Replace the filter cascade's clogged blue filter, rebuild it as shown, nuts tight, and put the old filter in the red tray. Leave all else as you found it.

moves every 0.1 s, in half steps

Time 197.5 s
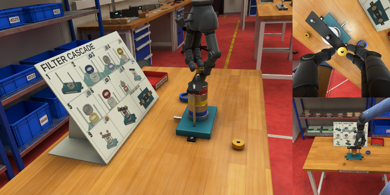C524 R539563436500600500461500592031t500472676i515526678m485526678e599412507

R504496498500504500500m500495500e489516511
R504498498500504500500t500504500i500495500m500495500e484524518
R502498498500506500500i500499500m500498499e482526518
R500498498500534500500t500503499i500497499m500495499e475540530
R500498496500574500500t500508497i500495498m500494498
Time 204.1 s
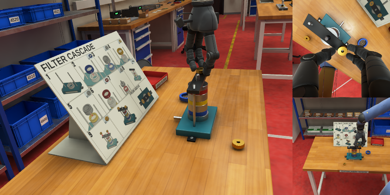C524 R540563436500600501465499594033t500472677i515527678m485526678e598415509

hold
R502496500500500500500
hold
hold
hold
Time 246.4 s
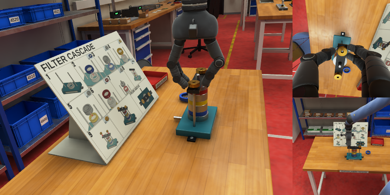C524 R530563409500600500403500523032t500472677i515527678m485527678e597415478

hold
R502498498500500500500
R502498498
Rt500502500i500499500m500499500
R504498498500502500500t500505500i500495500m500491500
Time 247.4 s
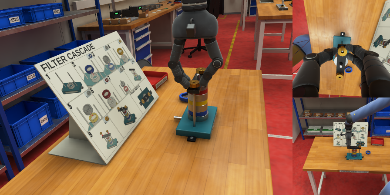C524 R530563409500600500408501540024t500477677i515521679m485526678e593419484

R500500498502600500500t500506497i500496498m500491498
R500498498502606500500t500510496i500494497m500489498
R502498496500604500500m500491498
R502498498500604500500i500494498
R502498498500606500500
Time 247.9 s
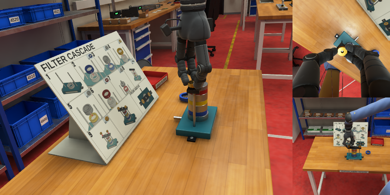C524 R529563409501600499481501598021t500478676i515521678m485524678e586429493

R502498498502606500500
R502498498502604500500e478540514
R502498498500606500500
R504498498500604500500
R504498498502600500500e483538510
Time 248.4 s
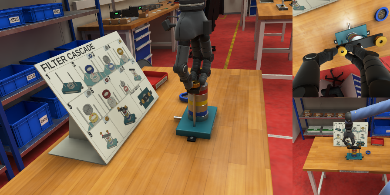C524 R528563410500600499571500571021t500478676i515521678m485523678e581440500

R504498498502600500500
R504498496500600500500
R504498498500600500500e485536510
R504498498500600500500
R504498496502600500500
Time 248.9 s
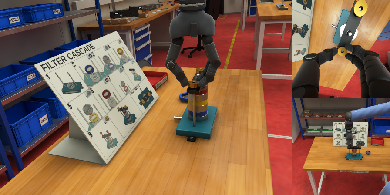C524 R528563410500600499600500495021t500478676i515520678m485523678e578448504

R504498496500600500500e487534505
R504500496500600500500
R504500496500600500500
R504500496500600500500e490530503
R504500496500600500500
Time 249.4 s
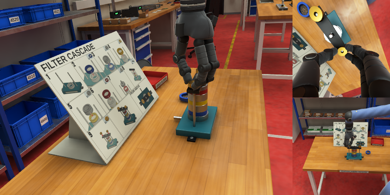C524 R529563411500600500547500412021t500478676i515520678m485523678e575456507

R505500494500600500500
R505500494500600500500
R505500494502598500500e492526497
R503500494502594500500e497508494
R503498494500590500500e501492492
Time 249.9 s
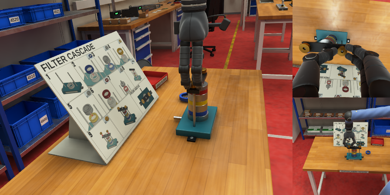C524 R529563410500600500460500408021t500478676i515520677m485523678e573462508

R502500496500590500500
R502500496500596500500e494520497
R502500496500596500500e496512498
R502498496500592502500e498504496
R502498496502580502500
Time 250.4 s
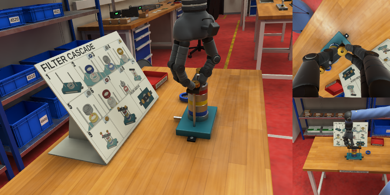C524 R529563410500600500404500471021t500478676i515520677m485523678e573462508

R502498496500548500500
R502498498500516500500
hold
hold
R502496498500500500500
hold
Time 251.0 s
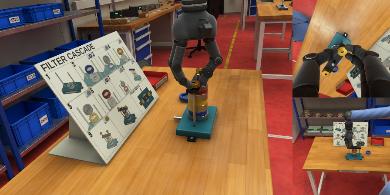C524 R529563410500600500401500485021t500478676i515520677m485523678e573464508

hold
hold
R502498498500496500500t500508498i500496499m500493498e501494494
R502498498500486500500t500503499i500498499m500497499e503486492
R502496500500452502500t500499500i500501500m500501500
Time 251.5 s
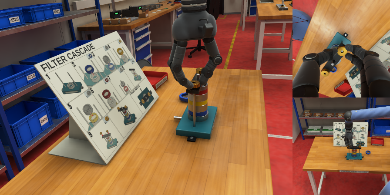C524 R529563410500600500403500477022t500477677i515521678m485523678e573462507

R502496500500418502500t500498500i500502500m500502500e507478495
R502496500500402500500t500497500i500503500m500504500
R502494500500398500500t500497500i500503500m500505500
R500496500500400500500m500503500e507476491
R500494500500400500500t500498500i500502500m500501500
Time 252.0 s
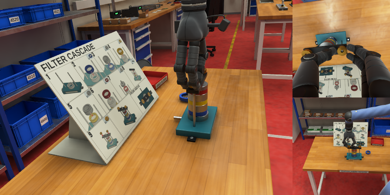C524 R529563410500600500450500414031t500473677i515525678m485527678e575455506

R500494498500400500500
R500496498500400500500t500499500i500501500e507476489
R500496498500400500500
R500496498500400500500e510472485
R500498498500400500500
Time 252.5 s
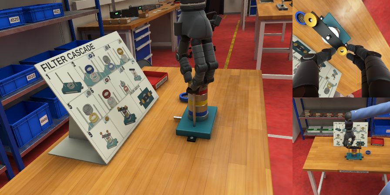C524 R528563410500600500548500412032t500472677i515526678m485528678e578447504

R500494496500400500500e512472483
R502496496500400500500
R502494496500400500500e512470481
R502496496500398500500
R500496496498398500500e514470479
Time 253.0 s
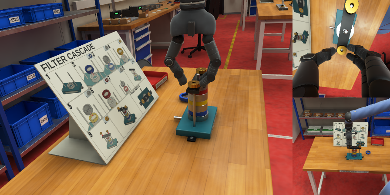C524 R528562410500600500599500487032t500472677i515526678m485528678e582438499

R502498496498396500500
R502496496500394502500
R504496496500394502500e517468472
R504496496500396500500
R504496496500394500500
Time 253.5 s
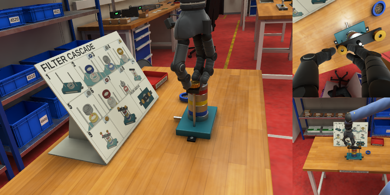C524 R528562409500600500566500575033t500472677i515527678m485528678e587428492

R504496496500396500500e517470470
R504496498498396500500
R504498498498394500500
R504500498500394500500e522472462
R504498498500396502500
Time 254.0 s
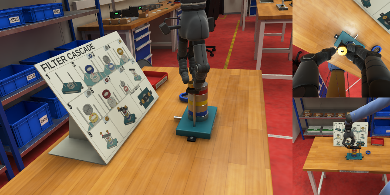C524 R529563409500600500474500597033t500472677i515527678m485528678e593419484

R506496499500398500500
R504498500500400500500e513488475
R504500498500404500500e501500490
R504500500500404500500e496506502
R504498500500410500500e494508501
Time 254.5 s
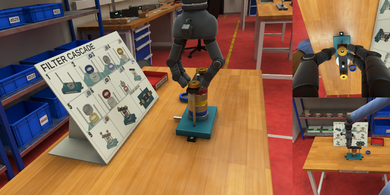C524 R530563409500600500408500538033t500472677i515527678m485528678e597415479

R502498500500442500500
R502496498500476500500
hold
hold
R502498498500504500500t500504500i500497500m500496500e487516509
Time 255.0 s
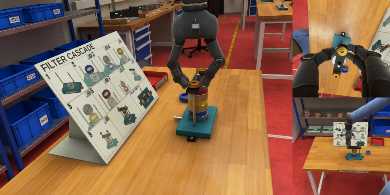C524 R530563409500600500402500520033t500472677i515527678m485528678e597415478

Rt500506500i500495500m500495500e482520516
R502498500500504500500m500495500
R502498498500512500500t500506500i500495500m500495500e480526518
R502498496500546500500t500501500i500495500m500498500e468542535
R502500496500582500500t500503499i500499500m500497499
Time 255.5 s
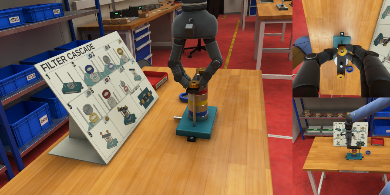C524 R529563409500600500410500544023t500477677i515521678m485524679e593420485

R502500496500600500500t500506498i500497499m500494498
R502500496500602500500t500510496i500495498m500491497
R502498496502602500500t500510496i500493497m500490497
R502498498502604500500
R502500498500602500500
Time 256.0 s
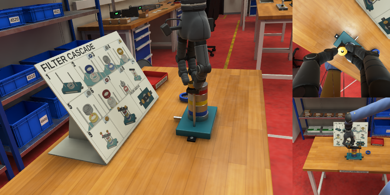C524 R529563409500600500474500597021t500479676i515521678m485523678e586430493

R502498498500602500500e478540518
R502498498500602500500
R502498498500604500500
R502498498500602500500
R502498498502602500500e483538508
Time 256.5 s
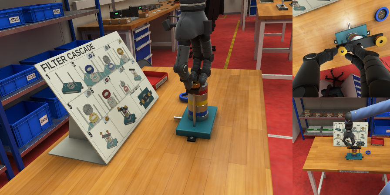C524 R528563409500600499571501571021t500478676i515521678m485523678e581440500

R504498498502602498500
R504498498500602500500
R504500498500602500500e485536510
R504500498500602500500
R504500498500602500500
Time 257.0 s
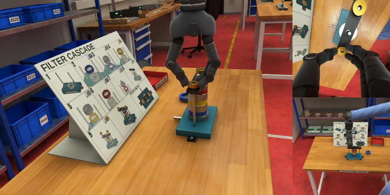C524 R528563410500600500599500483021t500478676i515520677m485522678e578448504

R504500498500598500500e487534507
R504500498500598500500
R504500496500596500500
R504500496500564498500
R502500496500526498500
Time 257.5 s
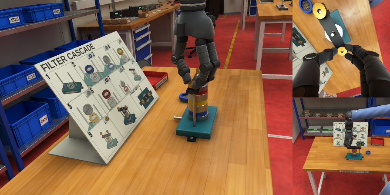C524 R528563411500600500561500421021t500478676i515520677m485522678e575456507

R502500496
hold
Rt500512496
Rt500520492i500488496m500485494e501494492
R502502496500502500500t500528487i500481493m500478491e505482488
R502502496500524500500t500528487e510470485
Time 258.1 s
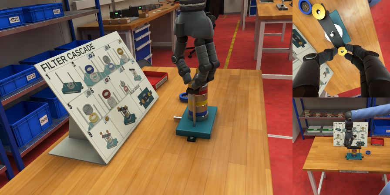C524 R528563411500600500561500420020t500479676i515520677m485521678e576454506

R504502496500550502500e509472487
R504500496500564502500i500481493e505482490
R504502496500568500500e503488488
R504502496500570500500
R504502496500570500500e494516501
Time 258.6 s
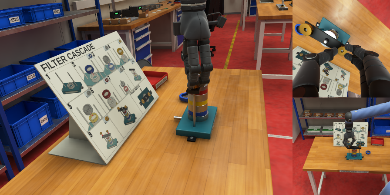C524 R529563411500600500516500401018t500479676i515519677m485521677e578448504

R502504496500570500500e500500496
R500510498500570500500t500517492m500482493e501498494
R500510498500570500500e494516501
R500510498500568500500e493518505
R500510500500548502500t500518491i500484493m500481493e498508502
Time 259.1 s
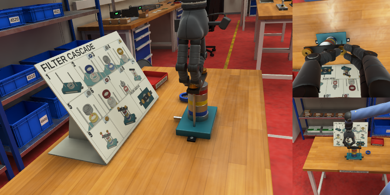C524 R529562410501600501448501415007t500488673i515516676m485518677e578448503

Re498506502
hold
R500510500498502500500
hold
R502498498500500500500
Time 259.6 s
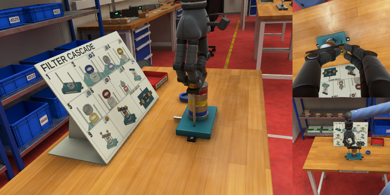C524 R529562410501600500441500420007t500488673i515516676m485519677e578448504

hold
hold
hold
R504496498
R504496498500500500500
hold
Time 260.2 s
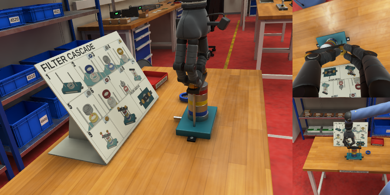C524 R529562410501600500441501419007t500487673i515515676m485518677e578447503

hold
hold
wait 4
R502504500500498500500t500517492i500485494m500482493
R500508500500496502500t500507496i500494496m500491496
R500510500500500502500t500491502i500507500m500503500
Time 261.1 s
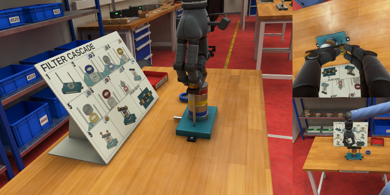C524 R529562410500600500442500419007t500487673i515515676m485518677e578447504

R500510500500504500500t500482503i500514501m500511501
R500508500500500500500t500480505i500515503m500512502
R502504500500496500500t500478505i500510502m500510501
R504490500t500486503i500503501m500504500
R504468498t500498500m500501500
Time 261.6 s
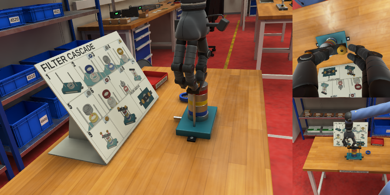C524 R529562410500600500442500419043t500464677i515530678m485530678e578448504

R506456503500486500500t500504500m500499500
R507454509500468500500
R510468517500442500500e517466510
R512484523500418500500e519464512
R513492528500406500500e517470514
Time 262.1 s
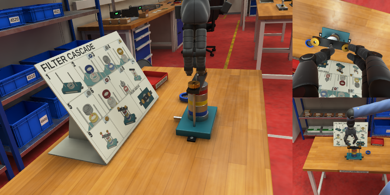C524 R531554414500600500479500402038t500469677i515529678m485529678e582439507

R513496528500406500500e514474516
R513496528500406500500e517472514
R515498528500404500500e517472514
R513496528500404500500e517474512
R515496528500404500500e517474512
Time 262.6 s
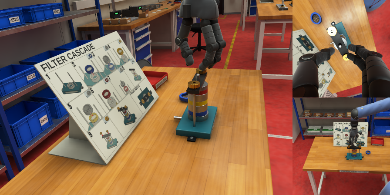C524 R534554423500600500569500428038t500469677i515529678m485529678e588430511

R513496528500406500500e519474510
R513498528500404500500e519472508
R513498528500404500500e519472506
R515496528500406500500e519472506
R513498526500406500500e520474504
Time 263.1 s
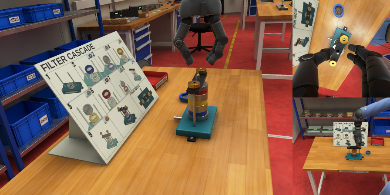C524 R537554430500600500600500509038t500469677i515529678m485529678e594421514

R512498523500406500500e518476500
R510502519500406500500e515478495
R510506515500404500500e513478489
R509510511500404500500e512482483
R505512509500406502500e510484479
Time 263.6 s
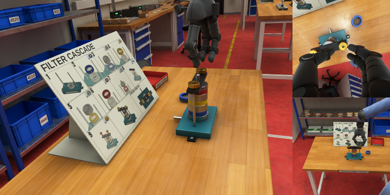C524 R539556435501600500563500577038t500469677i515529678m485529678e599414512

R504514504500404502500e508486477
R504516502500406500500e505488470
R504516500500406500500e501494474
R504516498500408500500e491508489
R502518498500416500500e476530516
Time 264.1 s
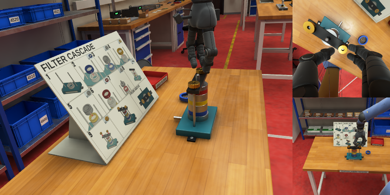C524 R540562436500600500473500596038t500469677i515529678m485529678e601411506

R502514500500432500500e470544533
R502506500500460500500e477534526
hold
hold
hold
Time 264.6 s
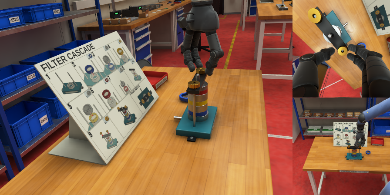C524 R539563436500600500450500587038t500469677i515529678m485529678e597416511

R502500498t500505500i500495500m500496500e491512505
R502502498500504500500t500513500i500488500m500488500e484524518
R500502498500526500500t500513500i500487500e472552541
R500500498500550500500t500501499i500499499m500501500e459580562
R502500496500562500500t500504496i500496497m500496497e453598565
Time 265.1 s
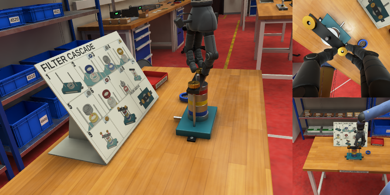C524 R539563436500600500472500596024t500477677i515522678m485525679e592425519

R504498496500564500500t500515492i500489495m500487495e461586550
R502498496502566500500t500525488i500481493m500479492
R504496496502564500500i500482493
R506496497500564500500t500524489i500482493m500478492
R506496499500564500500t500523490
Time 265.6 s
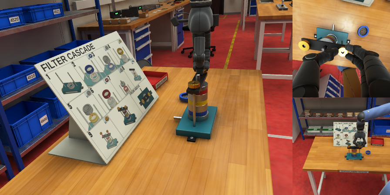C524 R538564436500600500524500597018t500481674i515520677m485524677e587438527

R506496499500566500500
R506496497502566500500e492520503
R506496497500566498500
R506496497500564498500
R506496497500564500500e496504498
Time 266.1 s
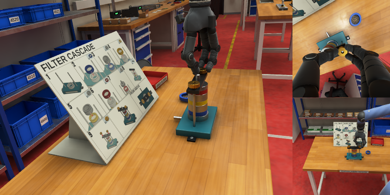C524 R538564437500600500578500563018t500480675i515519677m485523677e585444530

R507496495502566500500
R509496495502566500500e494510497
R507496495500562500500e494518503
R507496493500540498500
hold
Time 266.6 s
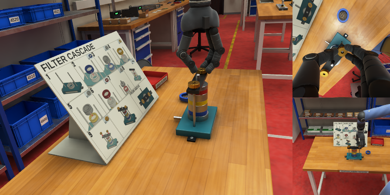C524 R538564437500600500598500522018t500480675i515518677m485523677e585445530

hold
R502496498500500500500
hold
Ri500484494m500477491
hold
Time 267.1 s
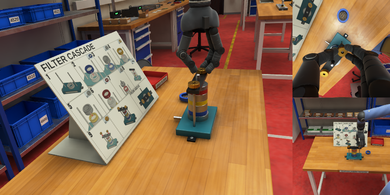C524 R538564438500600500597500522018t500480675i515518677m485523678e584445530

R502498498500500500500
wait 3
Rt500522490i500485494m500478491
R505496494t500511496i500493497m500489496
R507496491t500499500i500501500m500500501
R507496491500504500500t500499500i500502500m500502500
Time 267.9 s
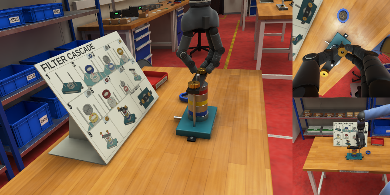C524 R538564437500600500597500523019t500480675i515519677m485524678e585445530

Rt500498500i500503500m500503500
R505496494t500497500i500503500m500504500
R504494496500498500500t500491500i500510500m500509500
R502484498t500480501i500521500m500516500
R502472500t500478501i500524500m500519500
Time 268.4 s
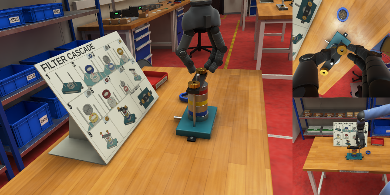C524 R538563436500600500598500522036t500471676i515528678m485531678e585444530

R502460500500502500500i500515500m500513500
R502458502t500493500
R501466506500498500500
R499476512500496500500
R495488526500492500500
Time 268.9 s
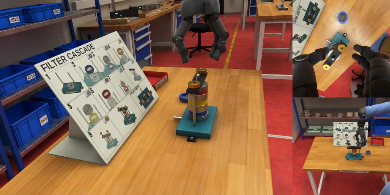C524 R538554438500600500597500523071t500452676i515546678m485546678e587440532

R492496541500488500500
R488502557500484500500e512502535
R487504563500484500500e514500538
R490506555500484500500
R491512545502486500500
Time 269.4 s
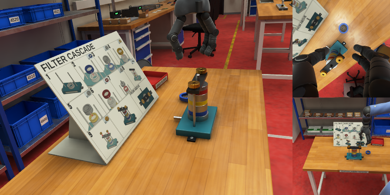C524 R534555453500600499593500536071t500452676i515546678m485546678e591440542

R495526532502488500500
R496540522500488500500
R498558520500484500500
R498572522500484500500
R498582522500484502500e485542508
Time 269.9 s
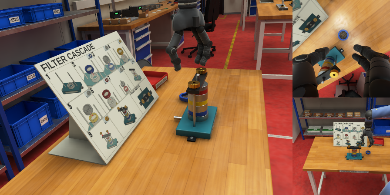C524 R533568460501600500588499548071t500452676i515546678m485546678e590447546

R497582524500484502500
R498572520500486502500
R498562516500488502500e486554515
R501548514500490502500e488560519
R501538510500492500500e490548515
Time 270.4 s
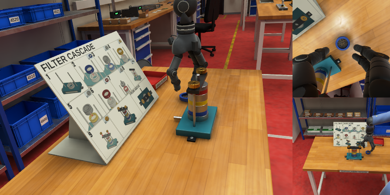C524 R531587465500600500581500559071t500452676i515546678m485546678e586459549

R501524506
R502514502500498500500
R502506500
hold
hold
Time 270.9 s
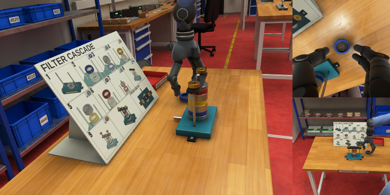C524 R531592467501600500580500561071t500452676i515546678m485546678e586463550

hold
R502506500
R502518500502500502500
R502528500
R502528500
R500522500
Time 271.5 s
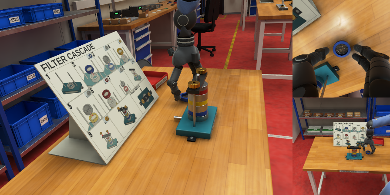C524 R531597467500600501580500560071t500452676i515546678m485546678e584466550

R502514500
hold
hold
hold
hold
R502498498t500504500i500496500m500496500
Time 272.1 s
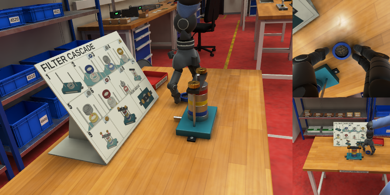C524 R531600467500600500580500560071t500452676i515546678m485546678e584467550

Rt500512500i500488500m500488500
Rt500512500m500488500
Rt500511500i500488500m500488500
Rt500502500i500498500m500498500
Rt500505499i500497499m500497499
Rt500509497i500495498m500494498
